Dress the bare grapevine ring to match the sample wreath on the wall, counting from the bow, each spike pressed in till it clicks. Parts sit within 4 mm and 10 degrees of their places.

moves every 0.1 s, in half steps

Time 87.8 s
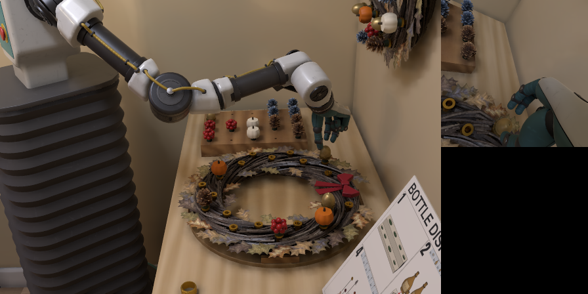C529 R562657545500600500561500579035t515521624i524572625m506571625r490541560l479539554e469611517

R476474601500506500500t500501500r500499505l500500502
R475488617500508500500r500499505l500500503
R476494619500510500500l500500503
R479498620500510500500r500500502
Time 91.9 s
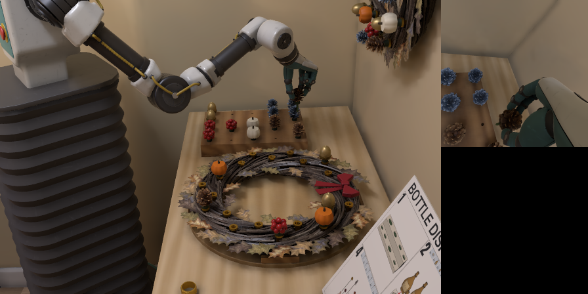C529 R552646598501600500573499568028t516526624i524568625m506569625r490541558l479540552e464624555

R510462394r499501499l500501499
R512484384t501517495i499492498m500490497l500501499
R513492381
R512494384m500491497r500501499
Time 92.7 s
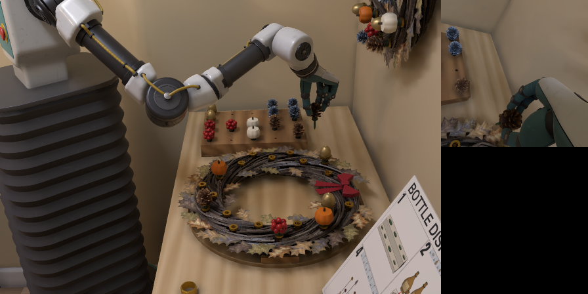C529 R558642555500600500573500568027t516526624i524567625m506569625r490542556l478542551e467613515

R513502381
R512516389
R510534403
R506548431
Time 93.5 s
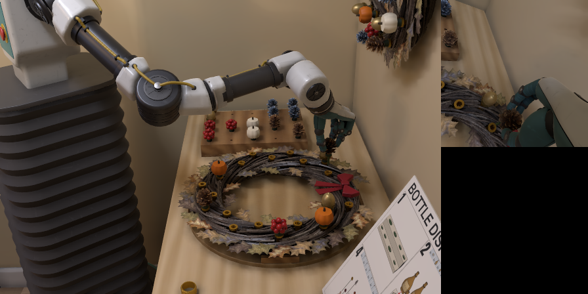C529 R562653528500600500573500568027t516526624i524567625m506569625r490542556l478542551e465605503

hold
hold
R497510499
R498524496
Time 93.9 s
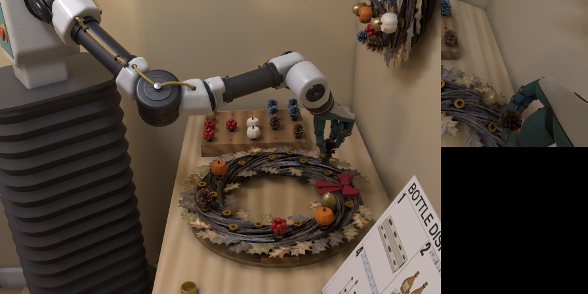C529 R561654528500600500573500568027t516526624i524567625m506569625r490542556l478542551e465605503

R499536498
R500536500
R498538501
R496536502
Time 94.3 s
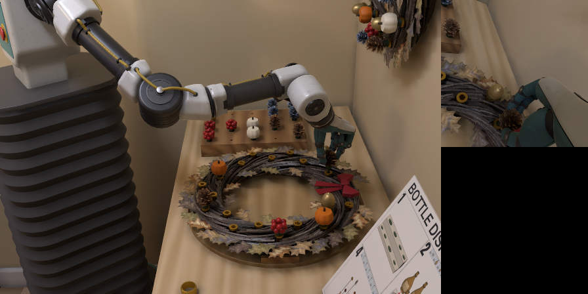C529 R562662528500600500573500568027t516526624i524567625m506569625r490542556l478542551e466608506

R496524502
hold
hold
hold
R496500502t500508498i499496499m500495499
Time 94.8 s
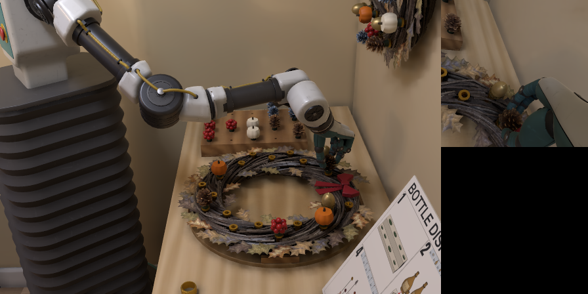C529 R562664528500600500573500568027t516526624i524567625m506569625r490542556l478542551e466609508

Rt500499500i500499500m500499500
R497494503t500498500i500502500m500502500
R495488504t500496500i500504500m500504500
R495486504
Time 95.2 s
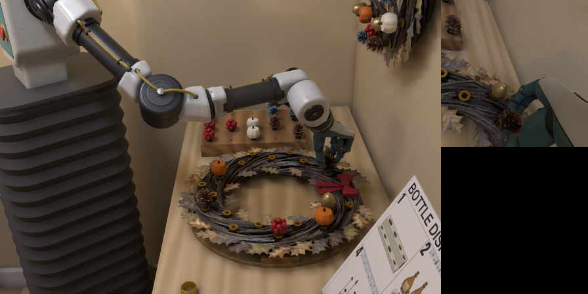C529 R562664528500600500573500568032t516523624i524569625m506571626r490542556l478542551e465609508

hold
Ri500501500r500500503l500499504
Ri500501500r500499504l500499503
Rr500498507l501498506
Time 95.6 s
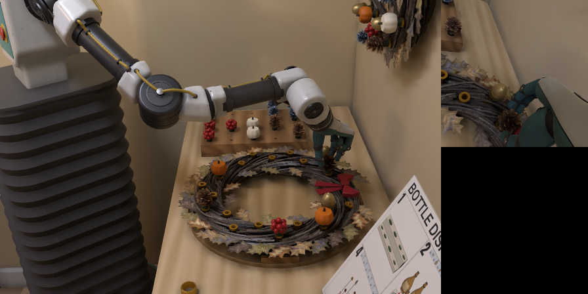C529 R561663528500600500573500568036t515521624i524572625m506573626r490542559l478541554e465609507

Rr500499504l500499503
Rt500505500i500495500m500494499r500499506l501499505
Rt500510500i500490500
Ri500496500
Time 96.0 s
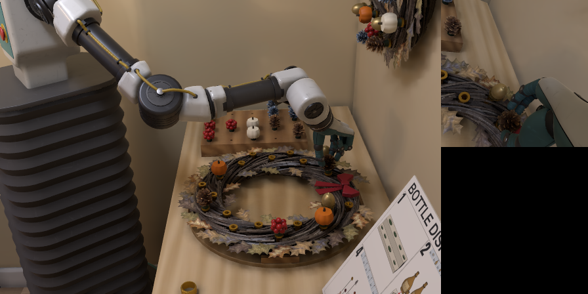C529 R562663528500600500573500568029t516525624i524568625m506569625r490540565l479539559e465609507

Rt499498500i500498500m500501500
Rt501511497i499495498m500494498r500500499l500500499
Rt502524492i498488496m499487495r500500497l500500497
R498498501t504534487i497484495m499482493
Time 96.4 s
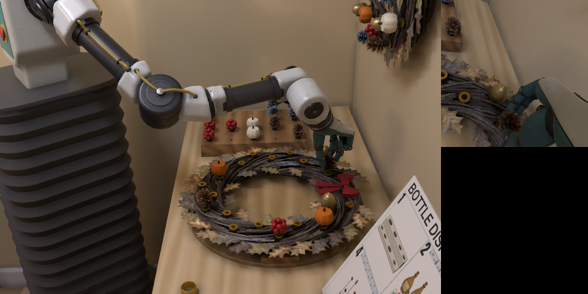C529 R562663528500600500573500568026t515526624i524566625m506568625r490540565l479539558e465609507

R498506501r500500497
R497516503t503533487i498484495r500500497l501501498
R496520502i498483494l501501498
R496524502r500500497l501501498
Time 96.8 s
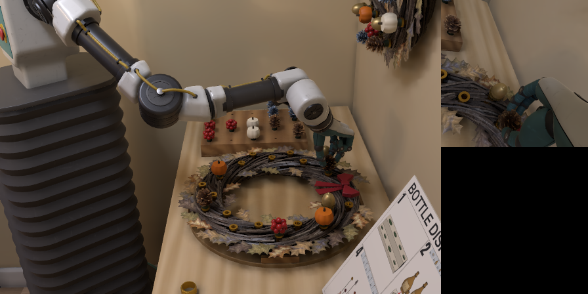C529 R562663528501600500573499568025t516528624i524566625m505568625r490540561l479540555e466609508

Rr500500497l500500498
R498520501
R498510501i498483495r500501497l500500498
R496498502
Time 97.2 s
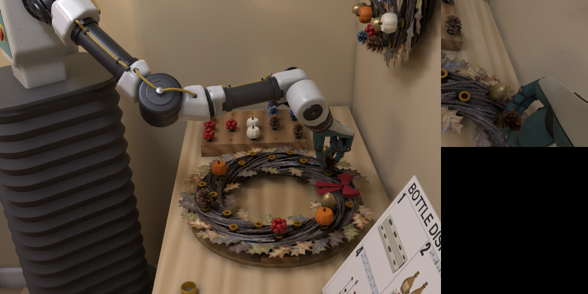C529 R562664528501600500573499568025t516528624i524566625m505568625r490540558l479540553e466610509

R497490503
R497486503r500501499l500501499
R497486503
hold
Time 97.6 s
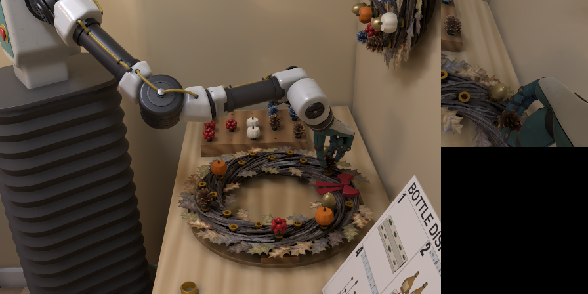C529 R562663528500600500573500568024t516528624i525566625m505568625r490542557l478541552e465609507

Rt503532487r499501499l500501499
hold
hold
hold
R498496501t501517495i498492498m500491497
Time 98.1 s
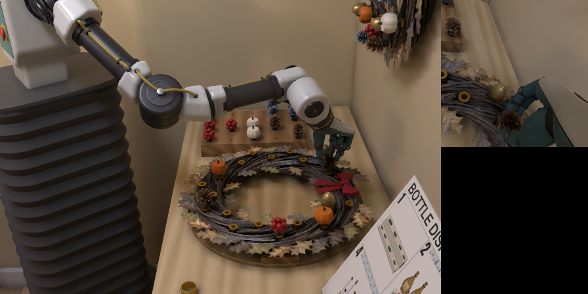C529 R562662528500600500573500568024t516528624i525566625m505568625r490542556l478542551e465609507

Rt499500500i500499500m500499500
R496498502t500498500i500502500m500502500
R496490502t500496500i500504500m500504500
R495466504t500493500i500507500m500507500r500499502l500499502
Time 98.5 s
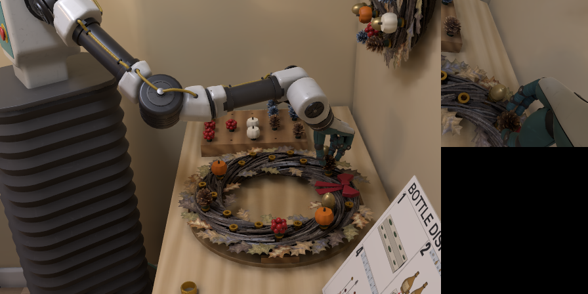C529 R562662528500600500573500568029t516525624i525568626m505570625r490542556l478542551e465609507

R493442514i499506500m501506500r501497503
R485442549m501502500r500498506l501498506
R476464586t500499500i499501500l501499503
R469486614r500500503l501498504
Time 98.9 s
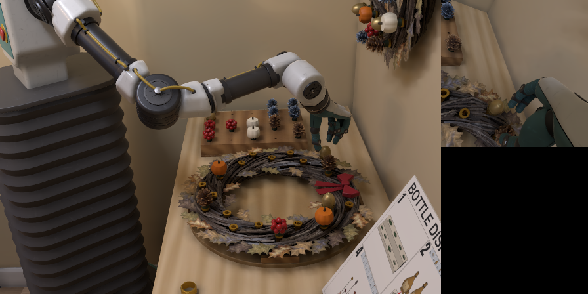C529 R560654536501600500573500568040t515519624i524574626m506575625r490540561l478540556e464609505

R470496620r500500502l501499503
R470500620r500500502
R470500622r500500502l500500502
R470500620r500500502
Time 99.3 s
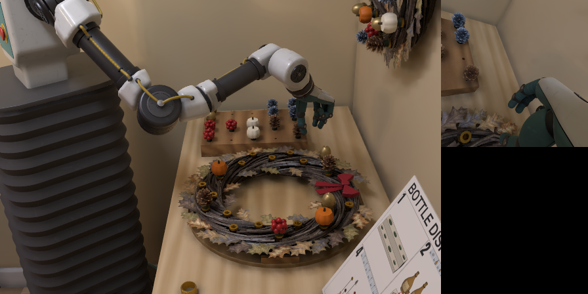C529 R554654558500600500573500568040t515519624i524574626m506574625r490540564l479539558e462619517

R471500619r500500502l500500501
R471502617
R470502620
R468500621
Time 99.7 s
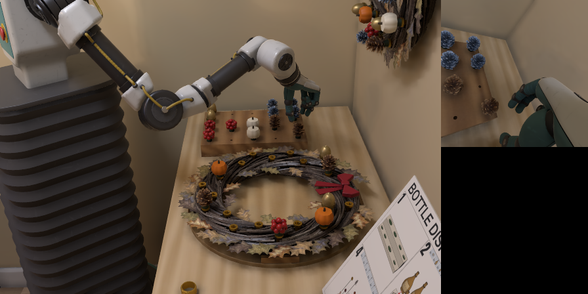C529 R549655580500600500573500568040t515519624i524574626m506574625r490540566l479539559e460627537

R470498620
R469500618
R471502617
R471502617
